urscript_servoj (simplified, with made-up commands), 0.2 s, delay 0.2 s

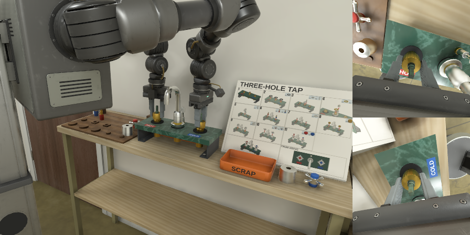R joints 102 9 -121 93 -60 10 67, 532 -102 109, 0 0 -100, -96 -27 0, 37. L joints 105 8 -122 108 -57 5 29, 464 89 109, 0 0 -100, 38 -93 0, 38. Torso joints 761. Base. Camera -148 -742 434, 62 72 -31, 76 -65 1
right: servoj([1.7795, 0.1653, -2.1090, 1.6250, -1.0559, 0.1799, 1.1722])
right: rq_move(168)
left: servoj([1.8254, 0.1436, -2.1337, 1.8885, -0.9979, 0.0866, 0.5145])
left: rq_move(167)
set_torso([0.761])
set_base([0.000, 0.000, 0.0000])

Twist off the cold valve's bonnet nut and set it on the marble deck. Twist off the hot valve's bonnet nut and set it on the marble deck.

right: servoj([1.8431, 0.1320, -2.2234, 1.6469, -0.9369, 0.2250, 0.2498])
right: rq_move(255)
left: servoj([1.7704, 0.1787, -2.0380, 1.8839, -1.1014, 0.0575, 1.4623])
left: rq_move(189)
set_torso([0.762])
set_base([0.000, 0.000, -0.0003])
